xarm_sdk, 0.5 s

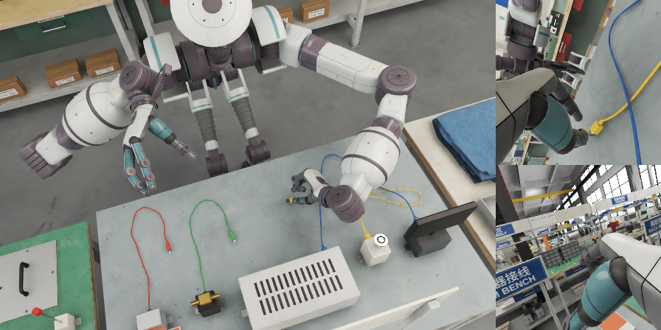R 690 -240 482, 78 37 -50, 58 -73 37, 119, tips 21 -14 152, 30 130 154, 6 130 155. L 636 98 54, -24 -54 -81, 97 -21 -15, 6, tips 21 -39 153, 24 -77 155, 9 -55 93. Camera 1209 -164 1214, -53 11 -84, 31 95 -8
right.set_servo_cartesian([690.4, -240.0, 481.9, 143.8, -51.7, 68.5])
right.set_gripper_position(850)
right.move_thumb(21.3, -13.6, 151.9)
right.move_index(29.9, 129.6, 153.6)
right.move_middle(5.7, 130.3, 154.5)
left.set_servo_cartesian([636.3, 97.6, 53.7, -169.8, 34.9, 83.6])
left.set_gripper_position(45)
left.move_thumb(21.5, -39.0, 152.9)
left.move_index(23.8, -77.0, 154.9)
left.move_middle(8.8, -54.6, 92.7)

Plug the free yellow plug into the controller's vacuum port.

right.set_servo_cartesian([688.4, -239.1, 483.1, 143.6, -51.8, 68.7])
left.set_servo_cartesian([636.7, 98.9, 50.9, -169.4, 34.3, 83.4])
left.move_thumb(21.3, -39.0, 152.9)
left.move_index(23.8, -77.1, 154.9)
left.move_middle(8.0, -54.5, 92.4)
